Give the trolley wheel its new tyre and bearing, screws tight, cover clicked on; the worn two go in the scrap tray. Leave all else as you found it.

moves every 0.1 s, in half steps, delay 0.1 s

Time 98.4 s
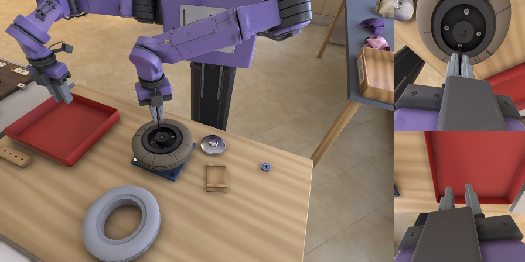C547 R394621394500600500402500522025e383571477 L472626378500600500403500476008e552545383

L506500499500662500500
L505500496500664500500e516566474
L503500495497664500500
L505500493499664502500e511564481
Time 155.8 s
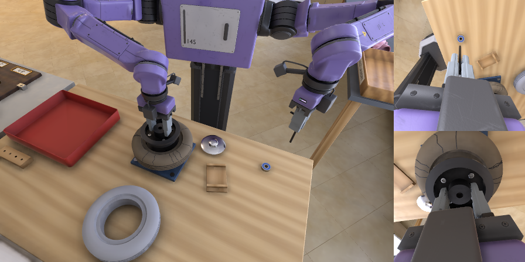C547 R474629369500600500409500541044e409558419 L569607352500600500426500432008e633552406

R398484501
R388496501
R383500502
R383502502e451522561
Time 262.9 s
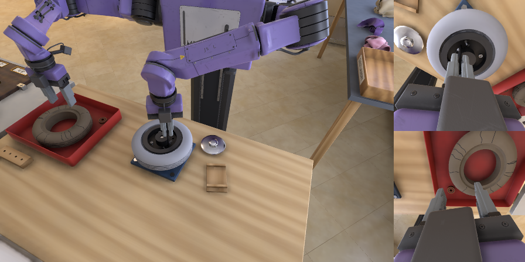C547 R393621391500600500402500522057e383571475 L481629365500600500400500493008e561551375

L504500498500574500500e513528489
L504500498500574500500
L504500498500574500500
L504500498500574500500e511528491
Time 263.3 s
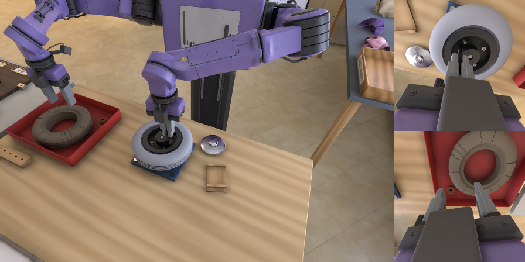C547 R394621391500600500402500522057e383571475 L481629365500600500405500532008e563555374

L504500498500574500500
L504500498500572500500
L503500500500556500500e506522495
L503500502500538500500
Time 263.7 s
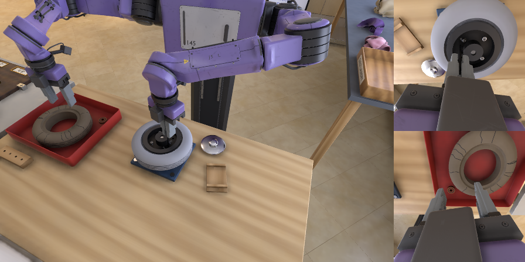C547 R394621391500600500402500522057e383571475 L482629365500600501426500567008e564559373

L502500504
L502500504
L502500504
L502500504
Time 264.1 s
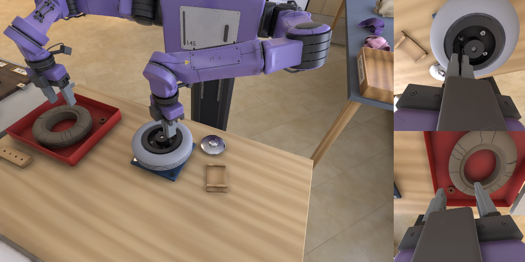C547 R394621391500600500402500522057e383571475 L482629365500600501437500578008e565561372

L502498504
L502498504
L503500507
hold
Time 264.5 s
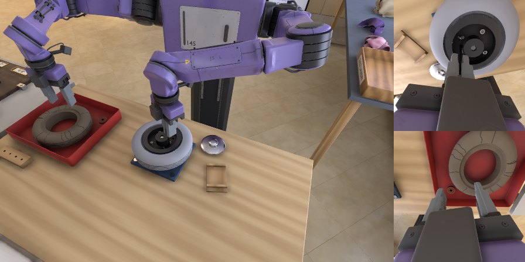C547 R394621391500600500402500522057e383571475 L482629366500600501438500578008e565560372

L504500505
L502500504
hold
hold
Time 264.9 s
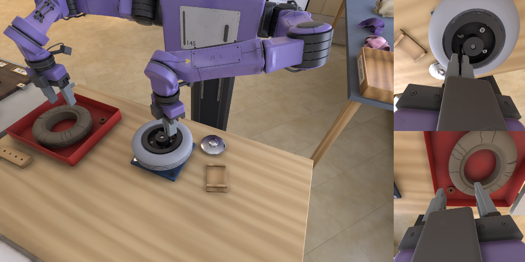C547 R394621391500600500402500522057e383571475 L483629366500600501438500578008e565560372

hold
L500498503
L502498504
hold
L502500504
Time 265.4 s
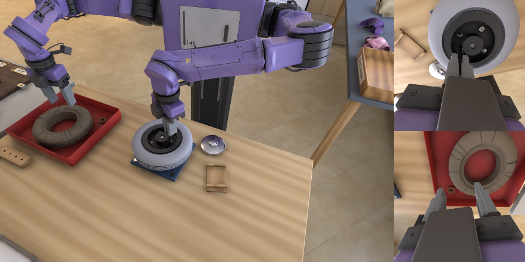C547 R394621391500600500402500522057e383571475 L483629367500600501438500578008e565560372

L502500504
L502500504
L502500504
L502500504
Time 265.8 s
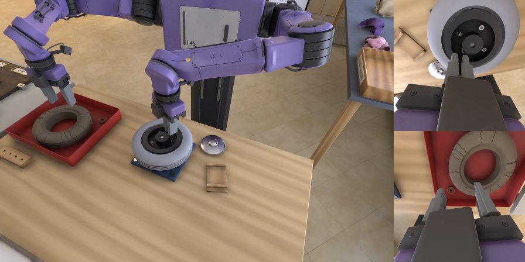C547 R394621391500600500402500522057e383571475 L483629367500600501438500578008e566560372

L502500504
L502498504
hold
L502498504
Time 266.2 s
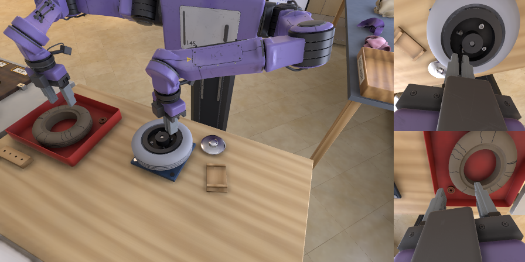C547 R394621391500600500402500522057e383571475 L483629368500600501438500578008e566560372

hold
hold
hold
hold
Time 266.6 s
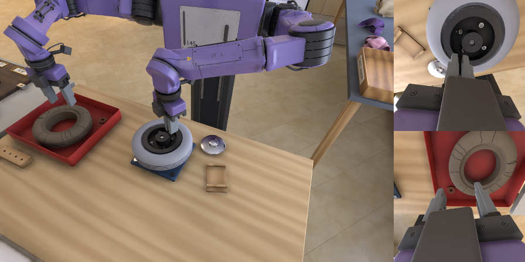C547 R394621391500600500402500522057e383571475 L483628368500600501438500578008e566559372

hold
hold
L500498503
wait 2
L500498503
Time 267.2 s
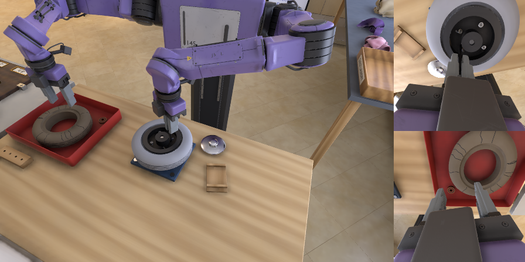C547 R394621391500600500402500522057e383571475 L483628369500600501438500578008e566559372

hold
L502498504
hold
L502500501
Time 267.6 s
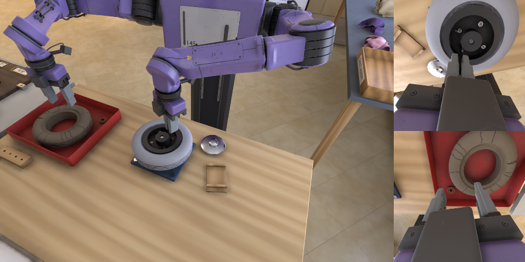C547 R394621391500600500402500522057e383571475 L484628369500600501438500578008e566559372

hold
hold
hold
hold
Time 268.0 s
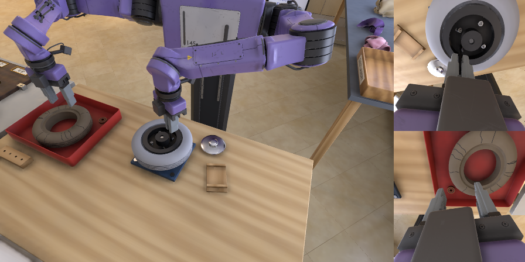C547 R394621391500600500402500522057e383571475 L484628369500600501438500578008e566559372

hold
hold
L500498500499504502500
L500498497499510502500
L498496496500524500500e502514497
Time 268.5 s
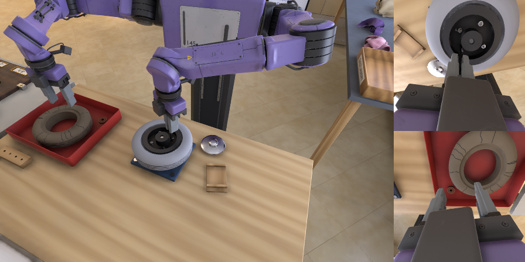C547 R394621391500600500402500522057e383571475 L484628369500600500438500578008e566559372

L499496494500540500500
L499498494500560500500
L499498494498574499500e503530495
L499498494498582499500
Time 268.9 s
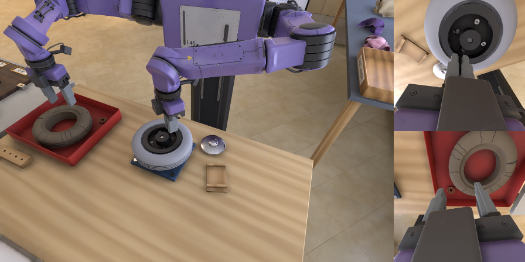C547 R394621391500600500402500522057e383571475 L483628368500600500453499588008e567561372

L498496496500586500500
L498498496500586500500e505532496
L498498496500586500500
L501498496500586500500
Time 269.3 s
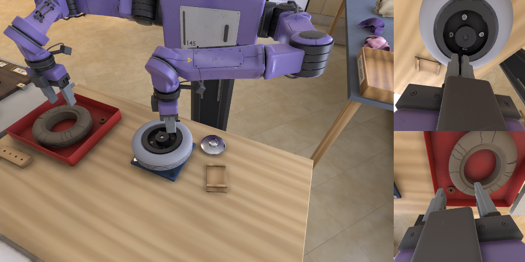C547 R394621391500600500402500522057e383571475 L483627368500600500497500600008e567566371

L501498496500584500500e504530498
L500498497500562500500
hold
hold
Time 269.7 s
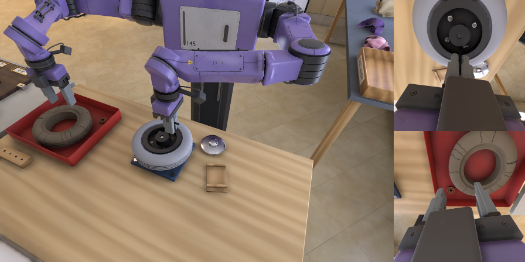C547 R394621391500600500402500522057e383571475 L483627367500600500540500592008e567570371

hold
hold
hold
L502494501500492500500
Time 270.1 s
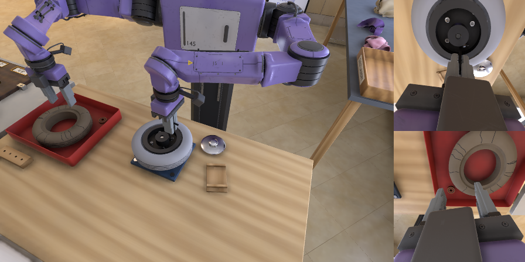C547 R394621391500600500402500522057e383571475 L483627367500600500546500589008e567571371

L503488502500486500500
L506488509500484500500
L510492517500484500500
L511496523500486500500
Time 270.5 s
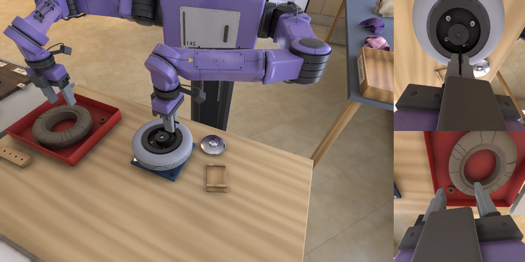C547 R394621391500600500402500522057e383571475 L483626368500600500540500592008e567569371

L513498524500488500500
L510502520500492500500e508502499
L507508517500494500500
L505512511
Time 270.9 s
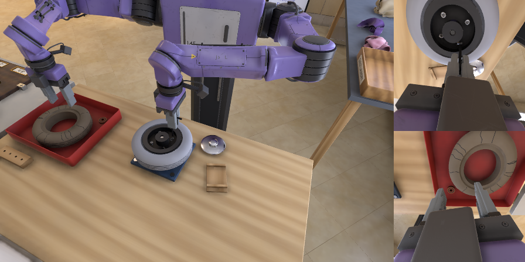C547 R394621391500600500402500522057e383571475 L485625371500600500534500594008e569568371

L501514506
hold
L500506500
hold
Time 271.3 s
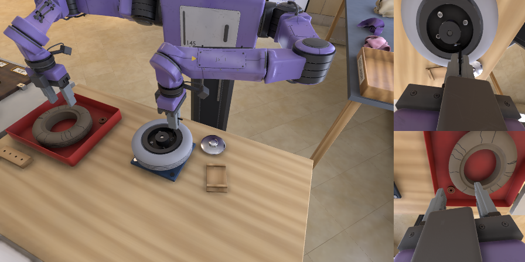C547 R394621391500600500402500522057e383571475 L485627372500600500533500594008e569569370

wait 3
L500502500
hold
L502504501
hold
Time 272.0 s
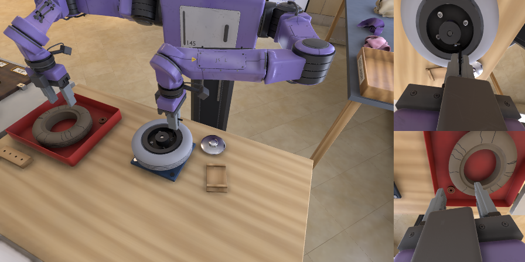C547 R394621391500600500402500522057e383571475 L485628372500600500533500594008e569569370

L502504501
hold
L500502500
L500502500
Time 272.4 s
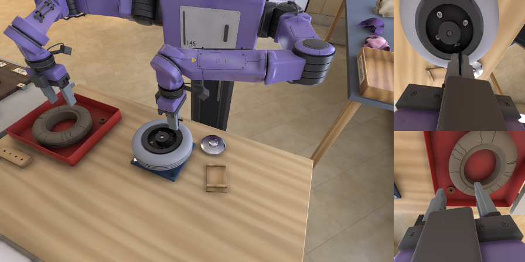C547 R394621391500600500402500522057e383571475 L485628372500600500533500594008e569570370

L500504500
hold
hold
hold
hold
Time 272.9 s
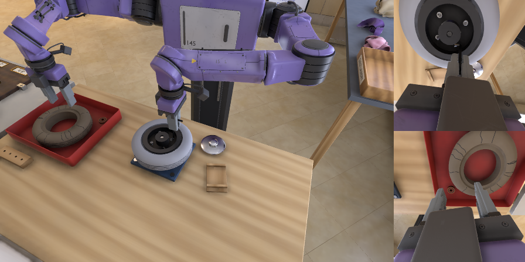C547 R394621391500600500402500522057e383571475 L485629372500600500533500594008e569570370

hold
L500494500
L500488500
L500484500
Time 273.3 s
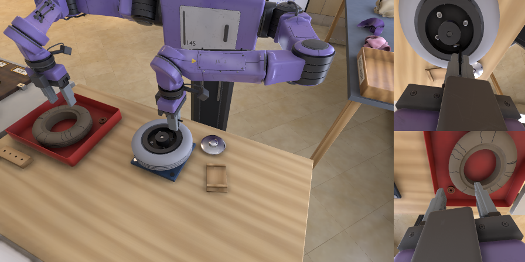C547 R394621391500600500402500522057e383571475 L485629372500600500533500594008e569570370

L500484500
L500484497
L499486494
L497490488
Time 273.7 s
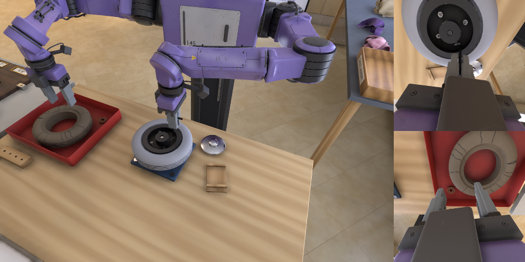C547 R394621391500600500402500522057e383571475 L485627372500600500533500594008e569568370

L494494481
L492496477
L492498477e493512500
L493500483e493510500
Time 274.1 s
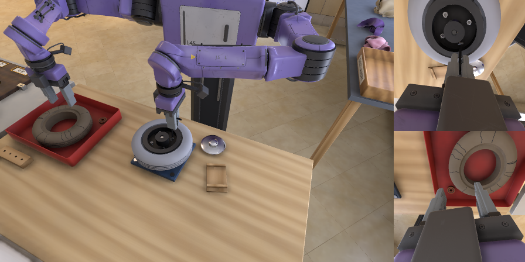C547 R394621391500600500402500522057e383571475 L485625369500600500533500594008e569568371

L497500490
hold
hold
hold
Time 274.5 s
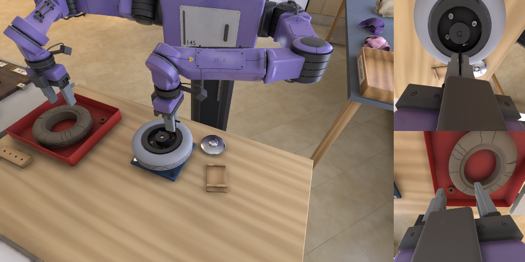C547 R394621391500600500402500522057e383571475 L484625367500600500533500594008e568569371

L498504499500508500500
L495508497500514500500
L495510497500514500500
L497510498
L500510497
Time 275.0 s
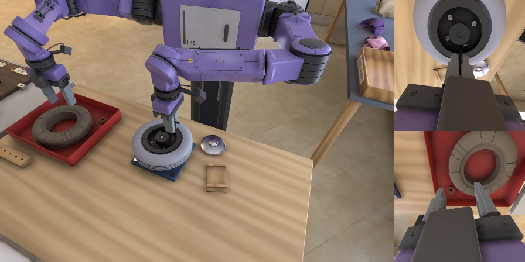C547 R394621391500600500402500522057e383571475 L483626367500600500538500592008e567570371

L501510498
L501512498
L500510500
L502508501
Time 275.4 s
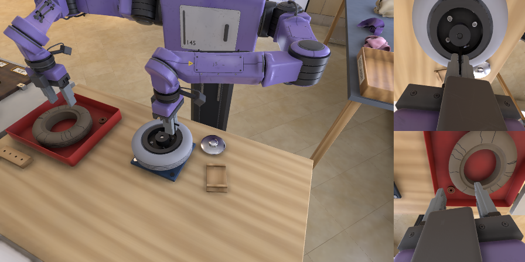C547 R394621391500600500402500522057e383571475 L483628367500600500540500592008e567571371

L500504503
hold
L500498503
hold
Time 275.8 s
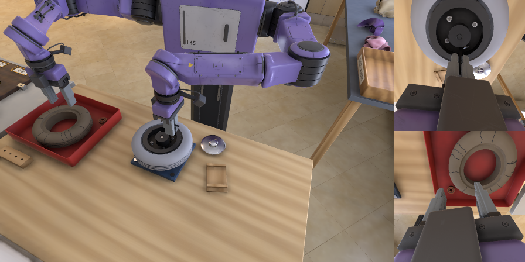C547 R394621391500600500402500522057e383571475 L483629367500600500540500592008e567571371

L500496503
hold
L502496501
L502496501
L503496502
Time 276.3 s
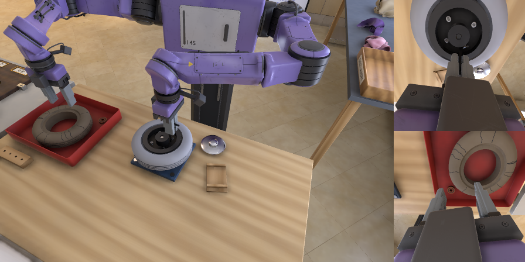C547 R394621391500600500402500522057e383571475 L483628367500600500540500592008e567571371

hold
L502498504
L500498503
L500498503
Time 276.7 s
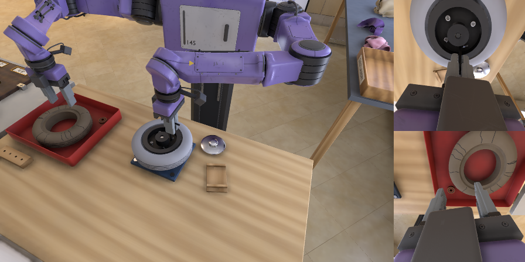C547 R394621391500600500402500522057e383571475 L484628368500600500540500592008e568570371

L500496503
hold
hold
hold
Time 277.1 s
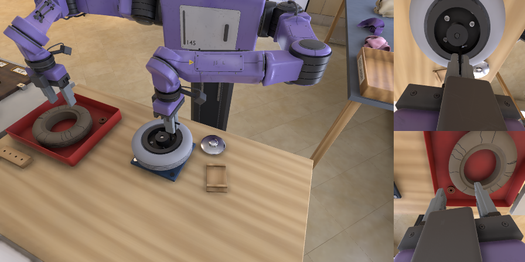C547 R394621391500600500402500522057e383571475 L484628368500600500540500592008e568570371

hold
L502500501
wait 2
L500498503
hold
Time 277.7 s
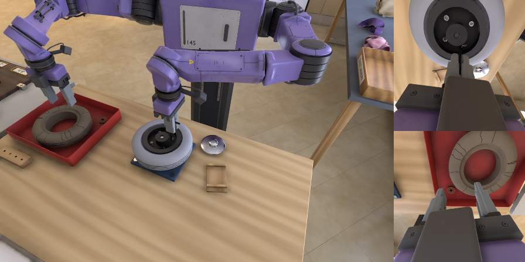C547 R394621391500600500402500522057e383571475 L484627368500600500540500592008e568570371

L500498503
L502498501
L503498502
hold
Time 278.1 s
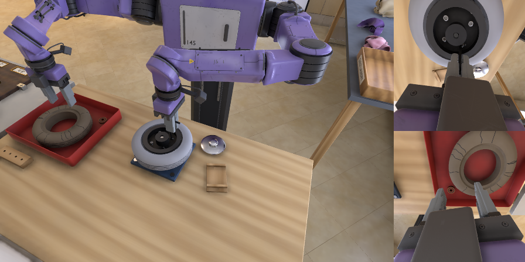C547 R394621391500600500402500522057e383571475 L484627369500600500540500592008e568570371

L500498503
hold
hold
hold
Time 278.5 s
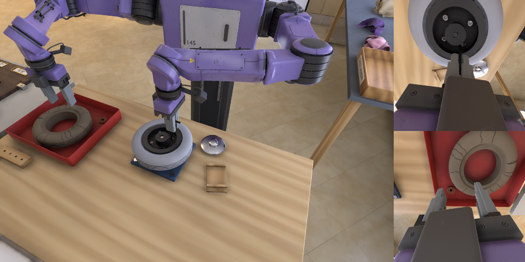C547 R394621391500600500402500522057e383571475 L484627369500600500540500592008e568569371

L500496500
L500496500500498500500
L502496501500486500500e500502500
L501498506500474500500
L500498507500464500500
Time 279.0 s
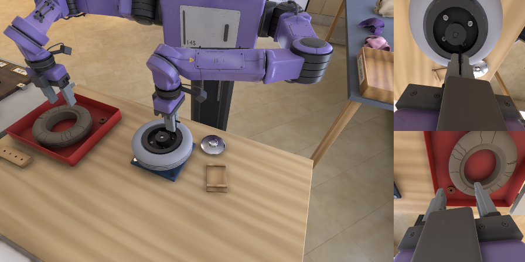C547 R394621391500600500402500522057e383571475 L484626369500600500538500592008e568569371

L500498507500460500500
L499498504500470500500
L500500503
hold
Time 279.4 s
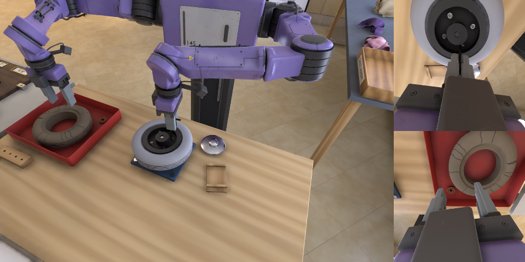C547 R394621391500600500402500522057e383571475 L484626370500600500520500598008e568567371

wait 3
L500500500
L500502500
hold
L500504500
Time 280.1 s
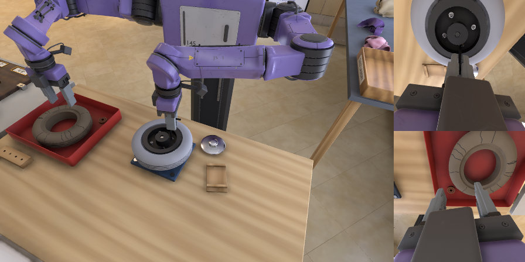C547 R394621391500600500402500522057e383571475 L484626370500600500517500599008e568567371

hold
hold
L502500501
L503498502
L505498503
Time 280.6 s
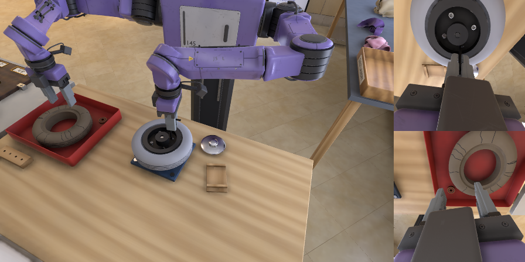C547 R394621391500600500402500522057e383571475 L484627370500600500517500599008e568567371

L505498503
hold
hold
hold
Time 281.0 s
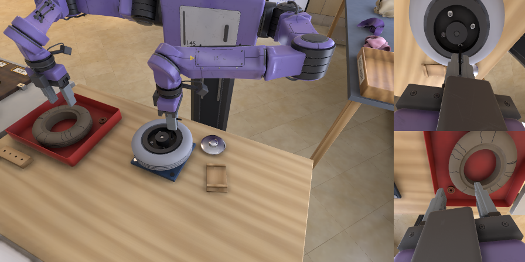C547 R394621391500600500402500522057e383571475 L484627370500600500517500599008e568567371

hold
L500498503
hold
L502500504
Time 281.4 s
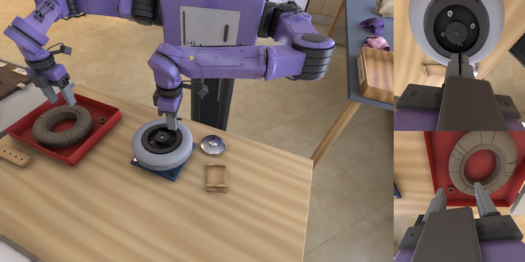C547 R394621391500600500402500522057e383571475 L484627371500600500517500599008e568567371

L503500502
L503500502
L503498502
L502498504
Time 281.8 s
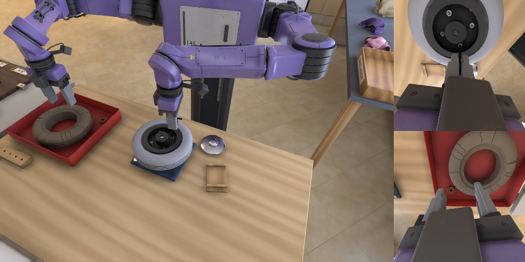C547 R394621391500600500402500522057e383571475 L485627371500600500517500599008e569566371

L502498504
L502500504
hold
hold
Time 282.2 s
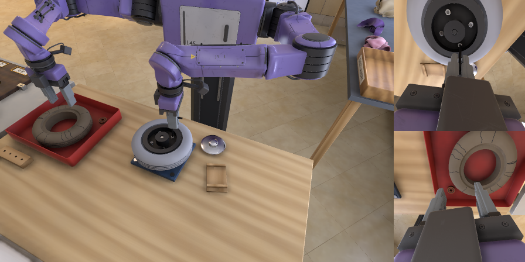C547 R394621391500600500402500522057e383571475 L485627372500600500517500599008e569566371

hold
hold
L501500498
hold
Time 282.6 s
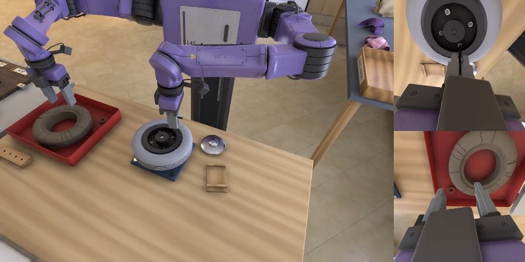C547 R394621391500600500402500522057e383571475 L485627372500600500517500599008e569566371

hold
L501502498
hold
hold
